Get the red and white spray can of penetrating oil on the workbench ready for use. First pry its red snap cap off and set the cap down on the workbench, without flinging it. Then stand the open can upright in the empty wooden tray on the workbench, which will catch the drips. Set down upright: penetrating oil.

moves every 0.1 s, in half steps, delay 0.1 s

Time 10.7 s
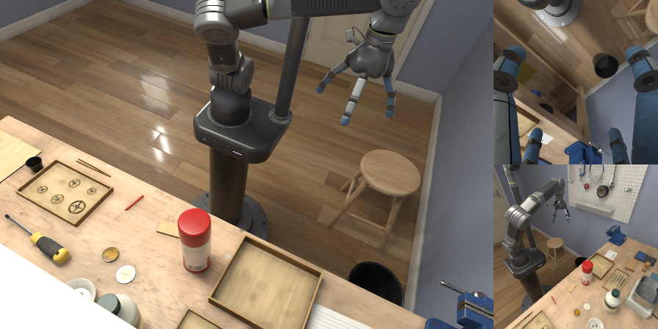C549 R575616406500600500589500455150t500414647i586500647m500586647r414500647e491582427

hold
R490500493498510499500t500505500i495500500m500495500r505500500
R474500482499526498500
R452500465497538495500
R432500450495546494500t500504500i496500500m500496500r504500500
R418500440495548494500t500508500i496500500m500496500r504500500
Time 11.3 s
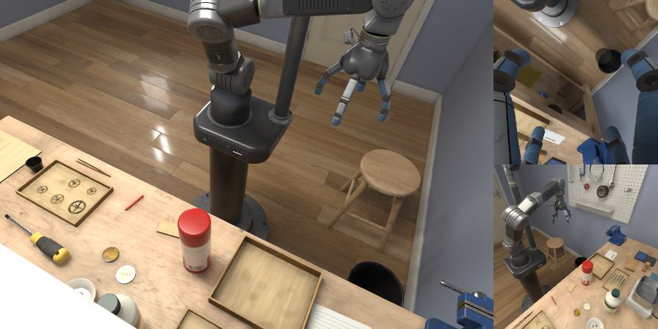C549 R570616402501600499582498443145t500419647i580500647m500580647r420500647e488581429

R411500435495550494500t500509500i495500500m500495500r505500500e437500527
R411502434495548494500t500509500i492500500m500492500r508500500e443502529
R410502433495548494500t500501501i494500501m500494501r506500501
R410502433495548496500t500509502i480500502m500480502r520500502
R410502433495550494500t500498499i498500499m500498499r502500499
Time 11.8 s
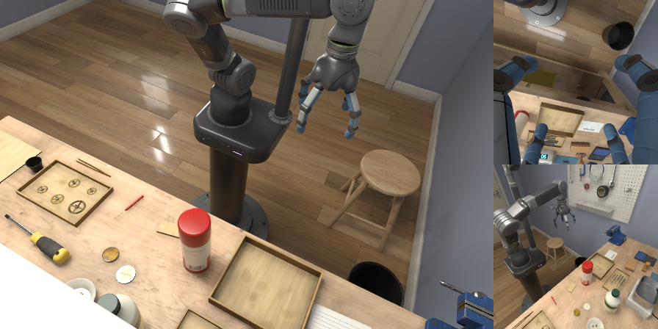C549 R552616388504600494557493418127t500429647i571500647m500571647r429500647e475582434

R411502434495550494500t500504499i495500499m500495499r505500499
R411504434495548494500t500505498i501500498m500501498r499500498e468502524
R411504434497548497500t500509499i493500499m500493499r507500499
R410504433495548496500t500510500i496500500m500496500r504500500
R410504431495550496500t500503500i495500500m500495500r505500500
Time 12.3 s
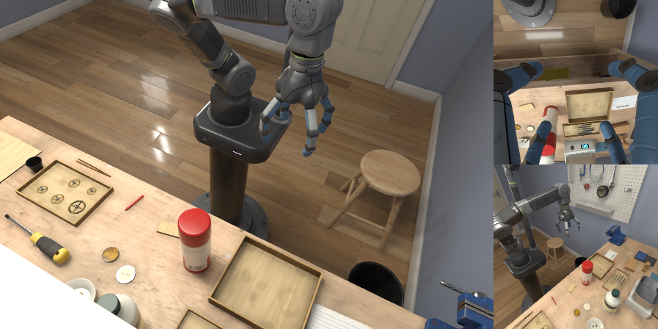C549 R532617372505599489521488403106t500439646i561500647m500561647r439500647e466583439

R411506434495548494500t500501500i496500500m500496500r504500500
R411506434495548494500
R411508434495548494500t500502500
R412508432495550494500t500501500i496500500m500496500r504500500e495502503
R412510432495550496500t500509500i485500499m500485499r515500499
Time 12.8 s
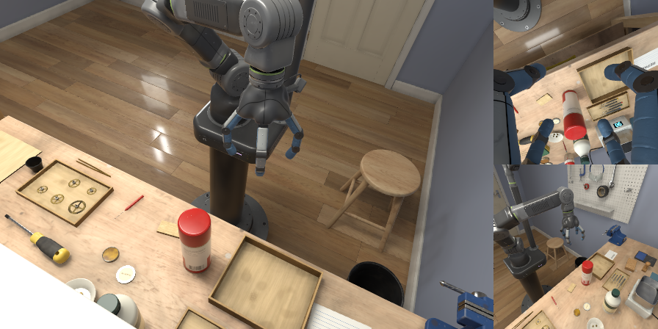C549 R515618359505599485489486402100t500441646i557500647m500557647r443500647e462584440

R412512432495548496500t500501500i498500500m500498500r502500500
R414514432495548496500i503500500m500503500r497500500
R414518432495548494500t500497500
R416520433495550494500r495500500
R421524436495550494500
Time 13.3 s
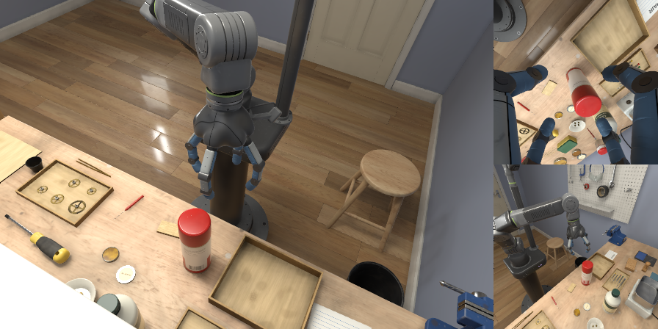C549 R495621343502598481451484414097t500443647i556500647m500556647r444500647e462587437

R432528442495548496500
R445530454495548496500
R462532466495548496500
R479526479495538496500
R491516489497524497500
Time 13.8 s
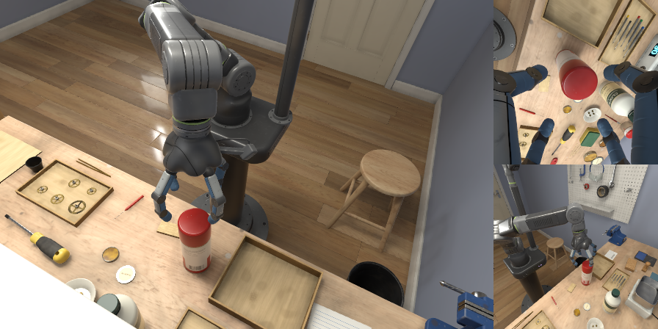C549 R485627334498597478425484436097t500443647i556500647m500556647r443500647e462589433

R497506495498510499500
hold
hold
R509520492t500504500i497500500m500497500r503500500
R515542484500498500500t500505500i495500500m500495500r505500500
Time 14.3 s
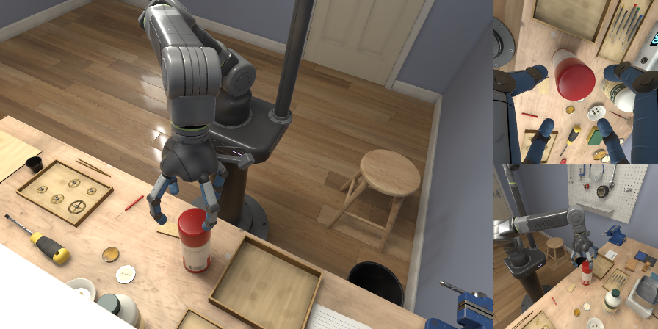C549 R484628333497597477422483440097t500443647i556500647m500556647r444500647e462589433

R514568481t500505500
R509580484500498500500t500504500i494500500m500494500r506500500
R505578491500498500500t500512499i482500498m500482498r518500498
R502564494t500504500i494500500m500494500r506500500
R501542498t500516497i479500495m500479495r521500495
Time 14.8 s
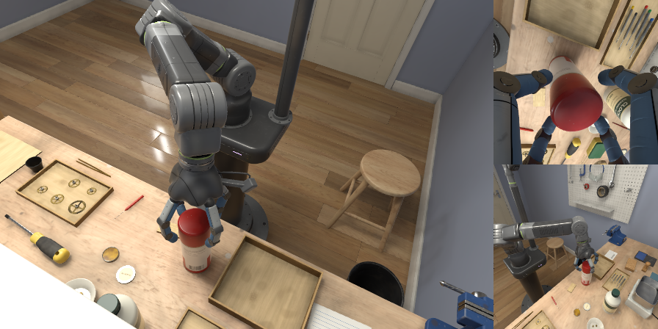C549 R487642330497597477423483439075t500454646i544500646m500544646r456500646e460592431

R501526498t500502501i500500501m500500501r498500501
Rt500506501i495500501m500495501
Rt500505500i491500499m499491499r510500499
Rt500520494i471500490m500471490r530500490
Rt500530486i458500478m500456477r546500478
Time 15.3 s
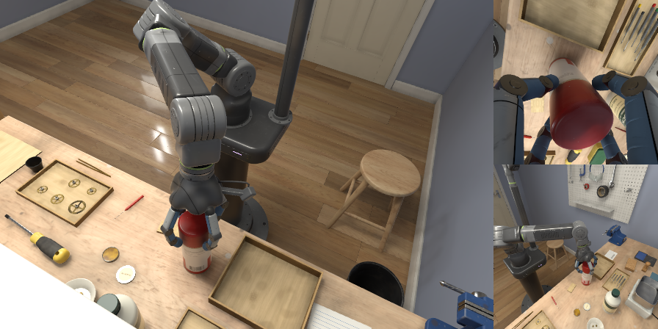C549 R487647330497597477423483439062t500461646i537500646m500539646r460500646e459593430

Rt500532485i456500475m500455475r546500476
Ri457500476
Rt500530486
hold
R500506500i458499477m498456476
R500518500498500499500
R498526499494500500500
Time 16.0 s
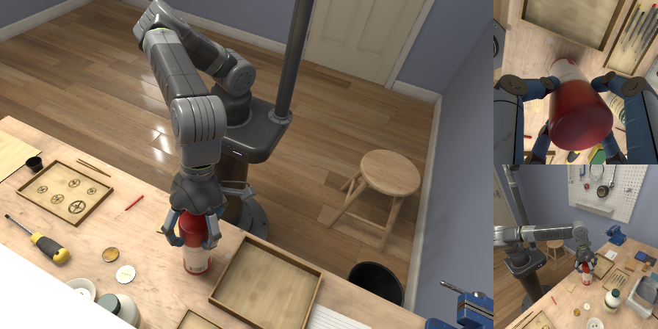C549 R487647330498597477423483439059t500462646i536501645m501538645r461500646e459593430

R498530499487500500500
R497532497482500503500
R497532497480500502500
R495532494478500504500
R495530494478500504500
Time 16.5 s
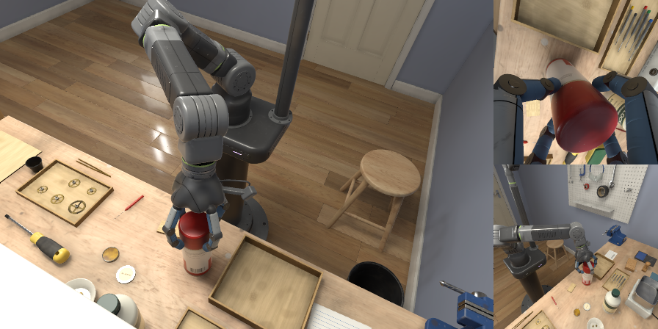C549 R487647329497595469423478440059t500464644i538501646m503540646r462503644e457592434

R494530492480498502500t500527489i455498475m496453474r543497480
Ri459499478m497458477
hold
R495530494496500501500
hold
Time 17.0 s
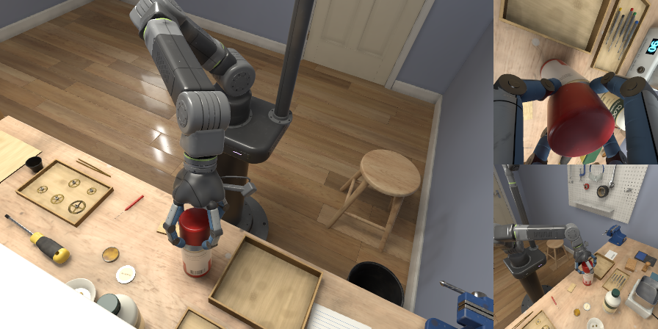C549 R487647329496591460424471442055t500465643i534500644m503536645r463505643e455590439

hold
hold
R499514496t500520492i468500486m498467485r533497487
R501500496t500507498i488500497m499488497r512499497
R501498496t500499500i500500501m500500501r500500501
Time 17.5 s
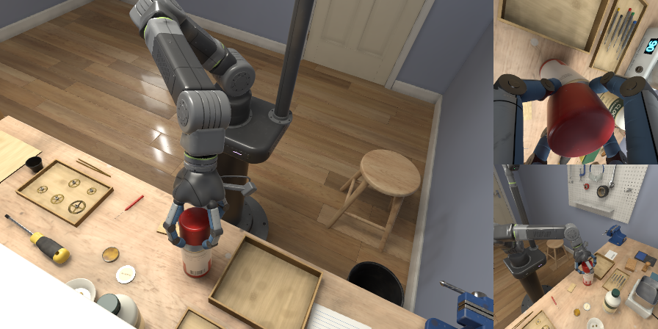C549 R487647328496591459424471443055t500464644i534499644m503536645r463505644e455589439

R501498498500500500500t500499500i501500500m500501500r499500500
R500496500t500499500i501501500m500501500r499500500
R500490500502500501500t500499500i502501500m500502500r499500500
R499478502504500499500t500494500i507501500m500507500r495499500
R499468504506500500500t500487501i513500501m499512500r488497501
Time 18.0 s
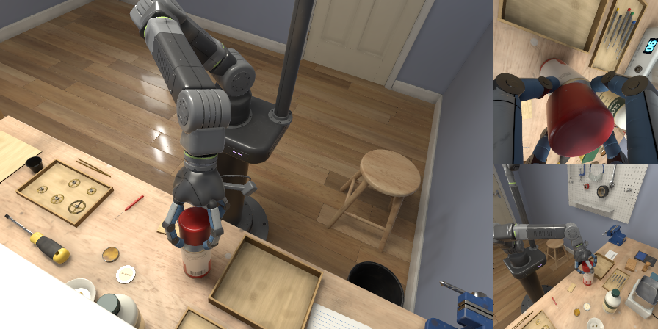C549 R487646328496591459424471443061t500462644i537500645m503539645r460505644e456589439

R498466506506500500500t500488502i512500502m498511501r487496502
R501472504504500499500t500493502i509500502r493497502
R501482502r498498501
Rt500500501
Rm499501500
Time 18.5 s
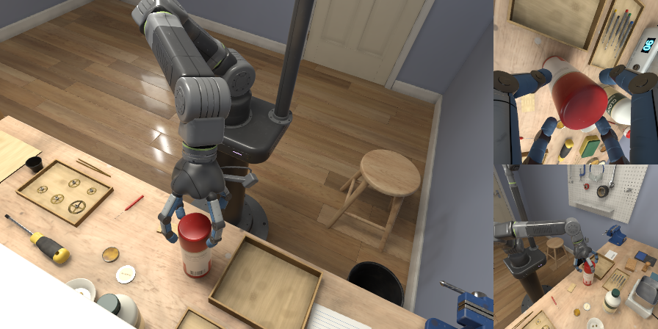C549 R487640329496593462423473442084t500450646i550500647m501550646r449501646e457589438

hold
hold
R499502489t500506500i494500500m500494500r506499500
R499504483t500511500i489500500m500488500r511499500
R499506483502500501500t500512500i488500500m500488500r512500500
Rt500512500i488500500m500488500r512500500
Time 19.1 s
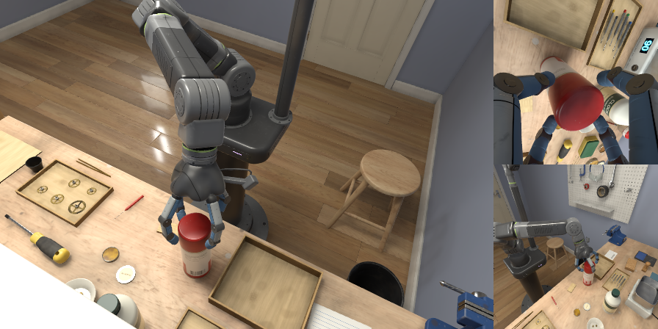C549 R487641327496593462423473442067t500459647i542500647m500542647r457500646e457590436

Ri489500500m500489500
Rt500503499i495500499m500494499r505500499
R498498499t500507497i490500496m500488496r512499497
R498492499t500511496i485500494m500483494r517499495
R499476502m500484495
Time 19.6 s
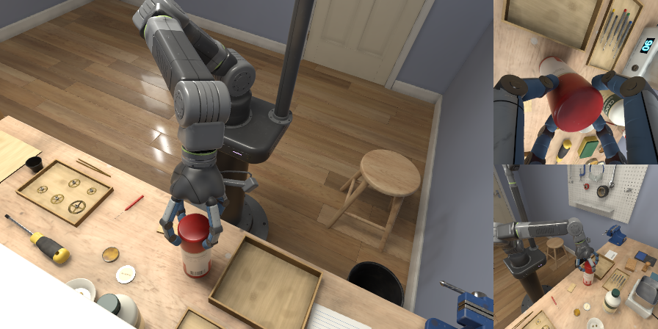C549 R487640327496593463423474441063t500460647i538500647m500539647r459500647e458590436

R502456507i487501496m500486496r516500495
R501440511
R500434515
R501450511
R502472507
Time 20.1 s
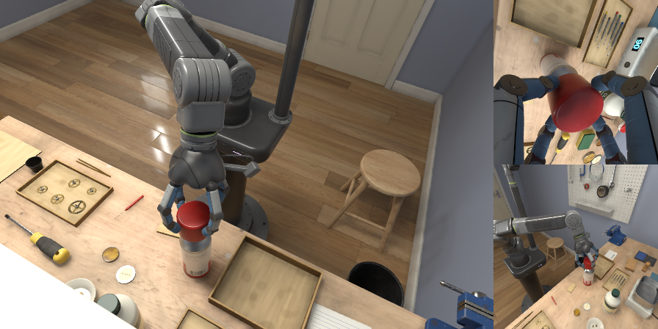C549 R487630329496593463423473441062t500461647i538500646m500539646r459500646e459588437

hold
hold
hold
R479498508500502500500
R452496519500504500500
R421500533501508498500e475492547
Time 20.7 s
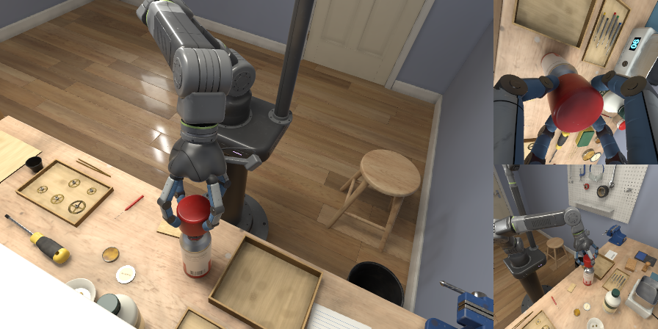C549 R485628330496593463423473442062t500461647i538500646m500539646r460500646e459587439

R402506541501514498500
R387518547502518499500
R386530547502520499500
R391550544502520499500m499485496
R399568543502520499500
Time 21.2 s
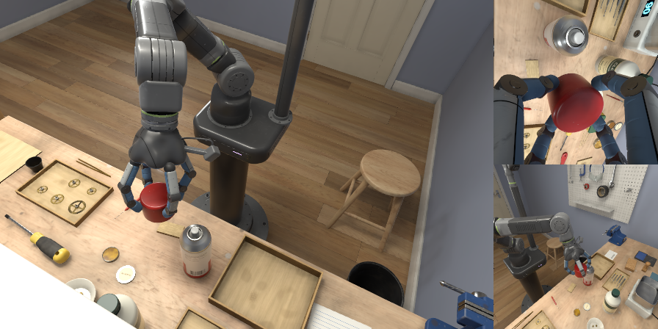C549 R467630337493593464418474449062t500461647i538500646m500539646r460500646e453586448

R411584538502520499500
R426598532502518499500
R442612524502518499500
R457620518502518499500
R471618512501516498500
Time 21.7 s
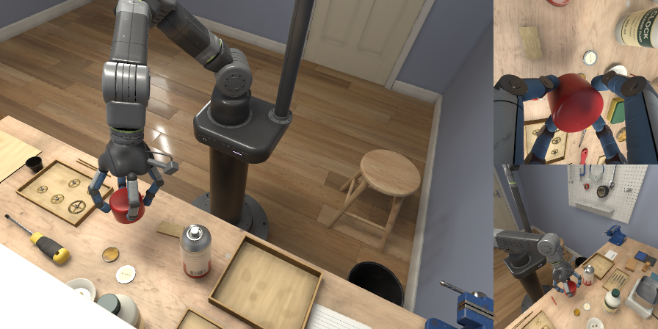C549 R448651345489594467411476462062t500461647i538500646m500539646r459500646e445590457

R483612509501512498500
R492594506
R497576503
R498550501
R500530500
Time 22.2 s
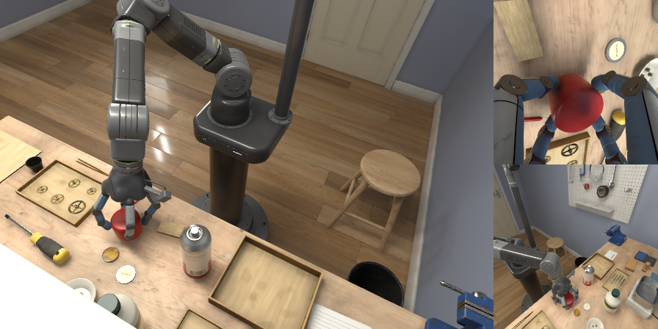C549 R444670346488594468408477468062t500461647i538500646m500539646r459500646e443593456

R500514500i488500497
hold
hold
Rt500509498i491500498m499489497r512499497
R500500500t500503499i497500499m499496499r504500499
Rt500499500i501500500m500501500r499500500
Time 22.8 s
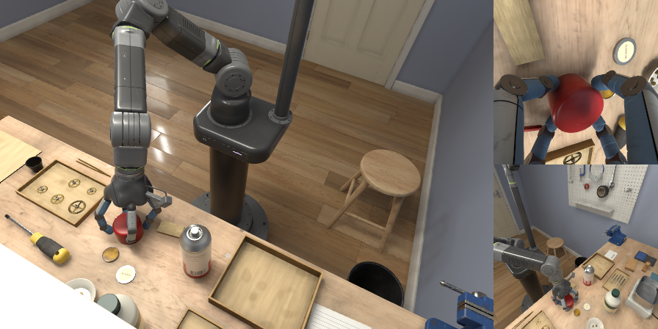C549 R444674346488594468408477468064t500460647i539500646m500540646r459500646e442594455

Rt500499500i501500500m500501500r499500500
Rt500498500i502500500m500502500r498500500
R500496500t500498500i502500500m500502500r498500500
R500480500t500494500i507500500m500506500r494500500
R500458500t500498500i504500500m500503500r497500500
R502426499t500493500i508500500m500508500r493500500
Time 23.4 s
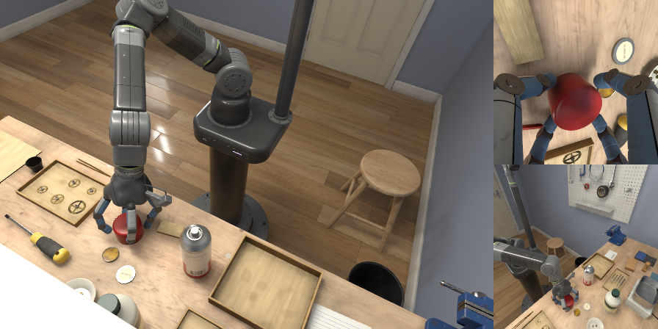C549 R444671346488594468408477468074t500455647i544500646m500544646r454500646e442593455

R505400497t500498500i503500500m500503500r498500500
R512380493504494499500t500493500i508500500m500508500r493500500
R524374490507490498500t500498500i503500500m500503500r497500500
R541376481511484499500t500493500i508500500m500507500r492500500
R559384476513480498500t500493500i507500500m500507500
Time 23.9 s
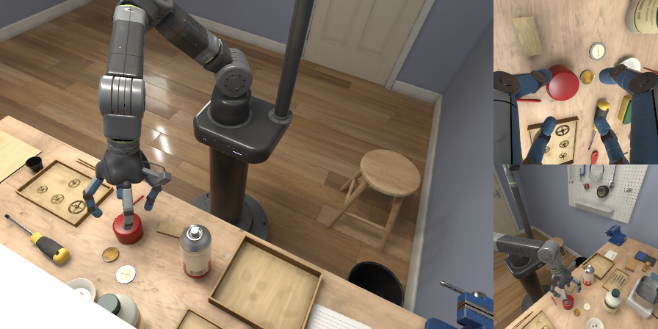C549 R448648345490595471410479463086t500449647i551500646m500551646r448500646e447590455

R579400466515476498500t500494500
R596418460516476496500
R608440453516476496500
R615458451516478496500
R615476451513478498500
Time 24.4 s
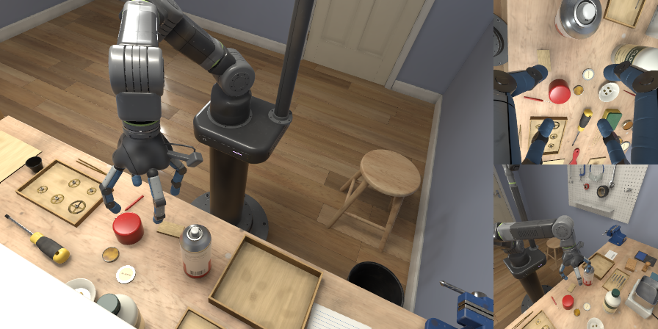C549 R465632338496598479416485447098t500443647i557500646m500557646r443500646e453590442

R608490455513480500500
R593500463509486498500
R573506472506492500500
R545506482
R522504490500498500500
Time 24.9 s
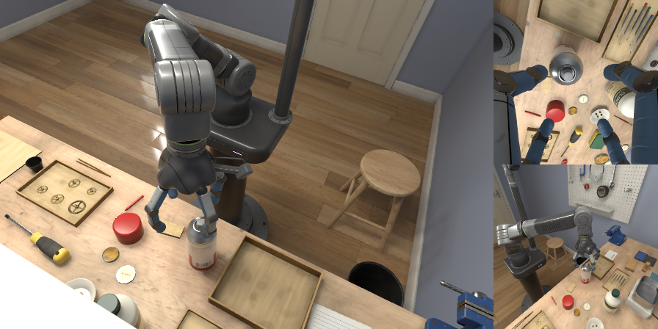C549 R486630330498599486423490437098t500443647i557500646m500557646r443500646e466594424

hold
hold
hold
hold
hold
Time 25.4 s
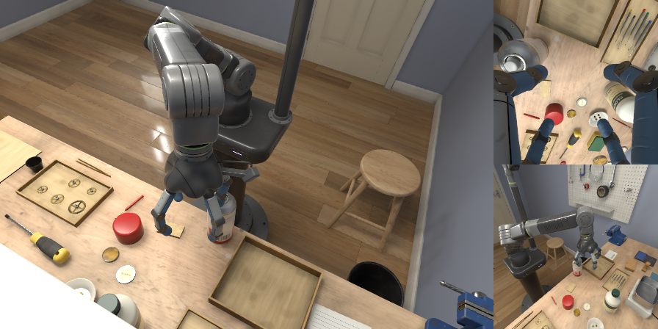C549 R487630330499599486423490437098t500443647i557500646m500557646r443500646e466594423

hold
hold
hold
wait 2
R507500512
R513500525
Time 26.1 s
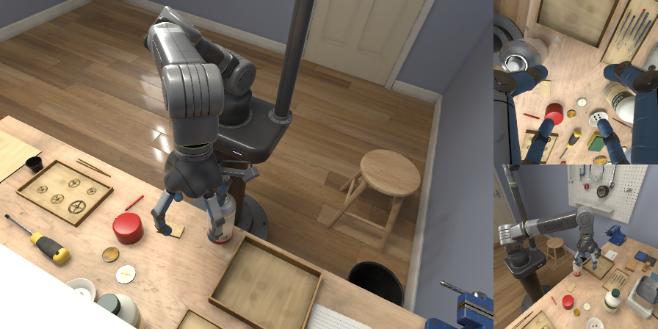C549 R487630330499599486423490437098t500443647i557500646m500557646r443500646e466594424

R524500545500498500500
R533500558500494500500
R539500566500492500500
R539500566500492500500e489466557
R533500558501492498500e493472550
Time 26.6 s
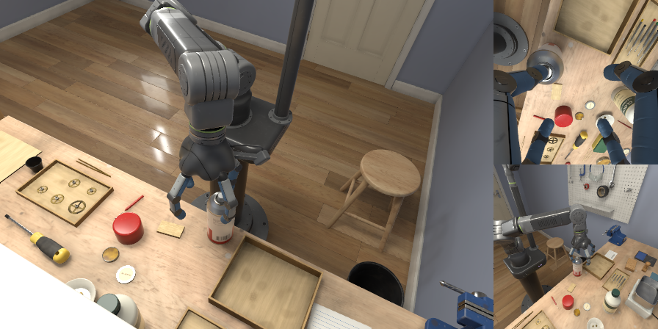C549 R493630341499599485425489434098t500443647i557500646m500557646r443500646e462588434

R525500547
R517500528
R508500515502498501500
hold
hold
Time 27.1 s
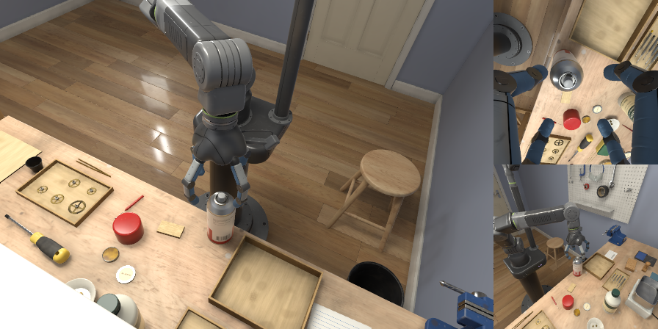C549 R496630347499599486427490432098t500443647i557500646m500557646r443500646e462585439

R500500500
hold
R504510501t500505500i495500500m500495500r505500500
R509528505
R513552506t500505500m500495500r505500500
R511576505t500504500i495500500m500495500r505500500
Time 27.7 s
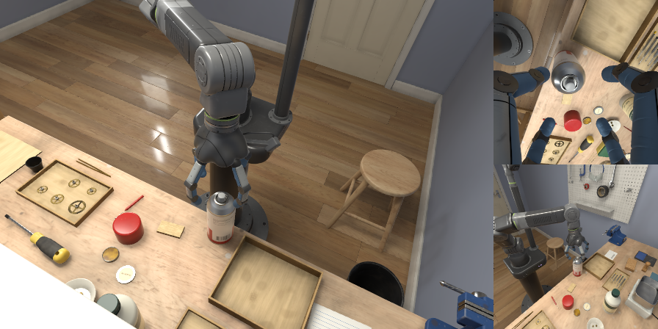C549 R498634348499599486427490432089t500448647i553500646m500553646r448500646e461585439

R508588502500498500500t500505500i493500500m500493500r507500500
R504588501t500502500i498500500m500498500r502500500
R504576501t500505499i494500499m500494499r506500499
R502560501t500499500i501500500m500501500r499500500
R500544500t500505500i495500500m500495500r505500500
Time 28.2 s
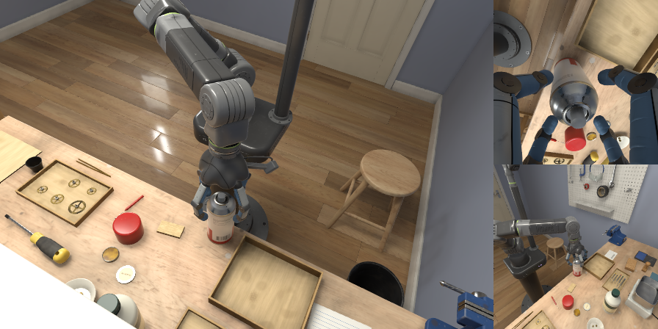C549 R499651348499599486428490432078t500453646i547500646m500547646r454500646e458588439

R501528498498498499500t500510501i490500501m500491501r510500501
R500516500t500512500i488500500m500489500r512500500
Rt500512500i488500500m500488500r512500500
Rt500503499i497500499m500497499r504500499
Rt500508497i489500496m500488496r512499496
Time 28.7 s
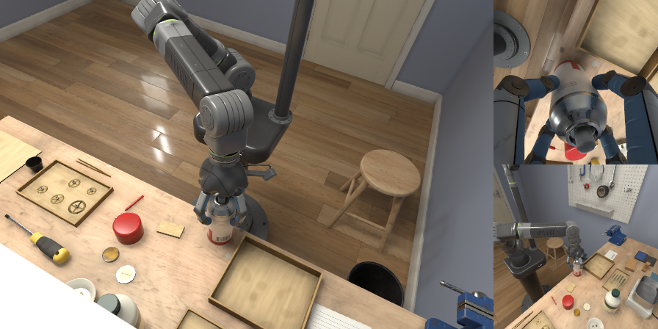C549 R499654348500599485428490431062t500462648i539500647m500540647r461501647e457589438

Rt500514494i480500492m499479492r521499492
Rt500517494i477500492m499477492r524499492
Rr523499492
R500500500
R500498500t500515495
R500484500
R500468500
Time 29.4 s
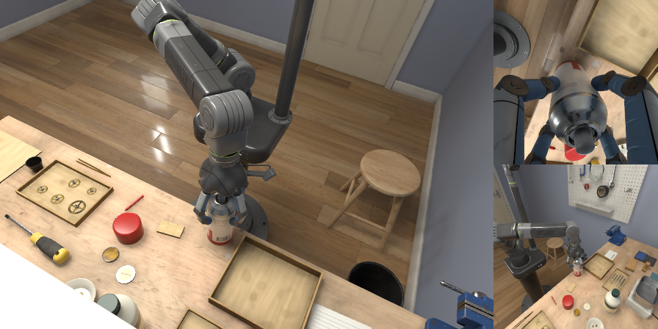C549 R499655348500599486428490431060t500463646i537500646m500538646r462500646e457589438

R504444495
R507432492500500500500
R506444494
R503466497
hold
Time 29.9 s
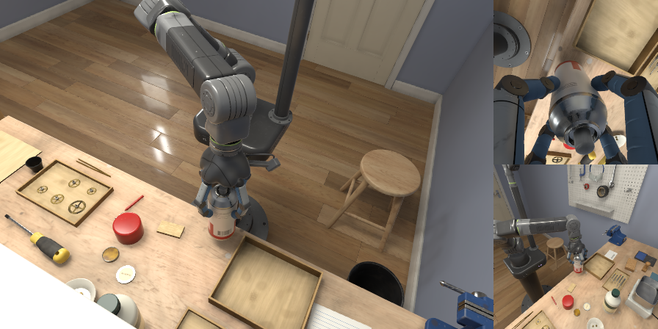C549 R499644347500599486428490431060t500462646i537500646m500538646r461500646e459588438

hold
hold
hold
R513498483
R529496465
R550494440
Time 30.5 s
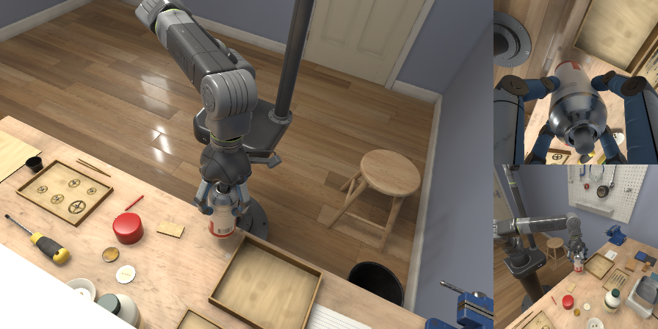C549 R500643346500599486428490431060t500462646i537500646m500538646r461500646e460588435

R563490423500498500500
R573494411500494500500
R576498406499488502500
R576504406499484502500
R573512409498482501500
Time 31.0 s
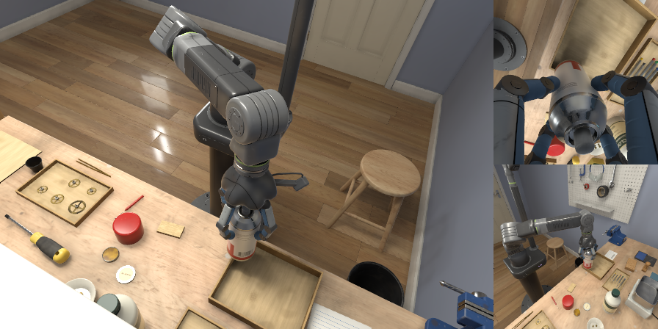C549 R514642329500599486431490428060t500462646i537500646m500538646r461500646e475597416

R566528420498482501500
R554544433498484501500
R536552457499488502500
R520550477498492501500
R507536490
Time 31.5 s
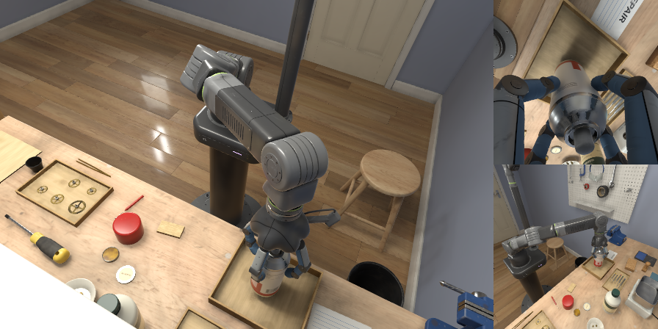C549 R526649316501599486439489421060t500462646i537500646m500538646r461500646e488606406

R501522496498498499500
hold
R500504500i479500493m499478493r523498492
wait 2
Rt500508498i489500497m499489497r512499497
Rt500500501i499500500m500499500r501500500
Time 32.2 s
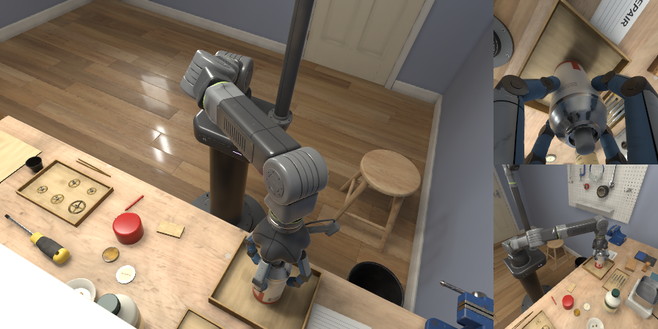C549 R527653314501599485441489420062t500462647i538500646m500540646r460500646e487608405

R502502501t500499500i501500500m500501500r499500500
Rt500498500i501500500m500501500r499500500
Rt500498499i502500500m500501500r498500500
R499498502t500500499i499500500m500499500r501500500
R499486502t500495500i505500500m500504500r495500500
R499468504t500497500i503500500m500503500r497500500
R499444510t500491501i509500500m500510500r491500500
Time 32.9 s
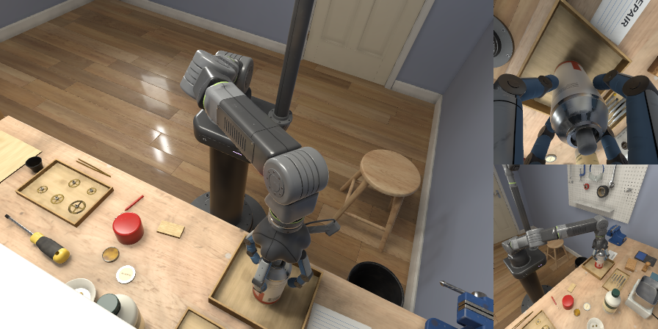C549 R527653314501599485441489420066t500460646i540500646m500542646r459501646e487608405

R497424518t500497500i503500500m500503500r497500500
R495410530t500493500i508500500m500507500r493500500
R494408542501500498500t500490500i511500500m500510500r490500500
R493414552t500485500i516500500m500515500r484500500
R491426556t500486500i514500500m500513500r486500500
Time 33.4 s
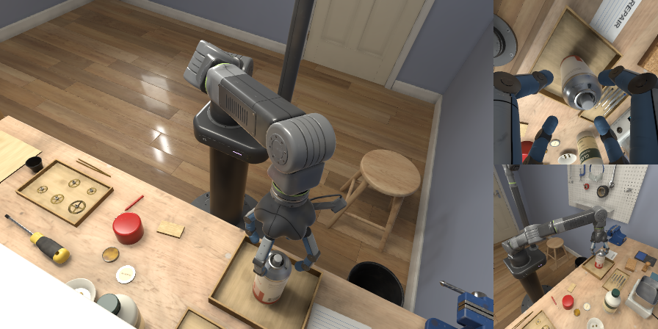C549 R526636320502599485441489420090t500447647i552500646m500553646r448501646e488600410

R492440554
R492456548
R495474532
R497488516
hold
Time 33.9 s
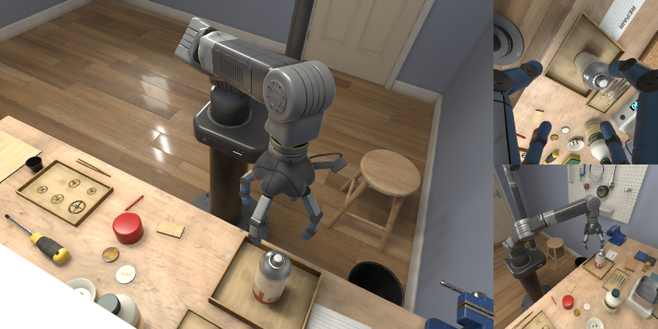C549 R524626329502599485441489420112t500436646i563500646m500564646r436501646e483594416

hold
hold
hold
hold
hold
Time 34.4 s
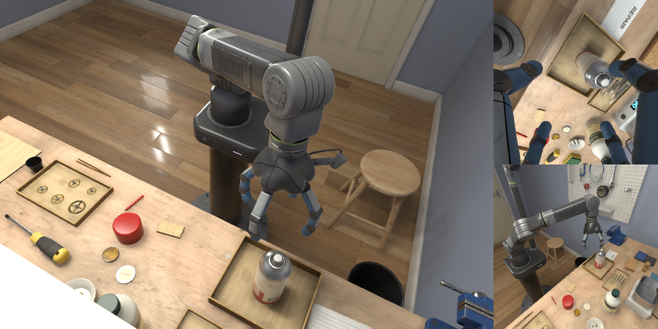C549 R524626330502599485441489420112t500436646i563500646m500564646r436501646e483594416

hold
hold
hold
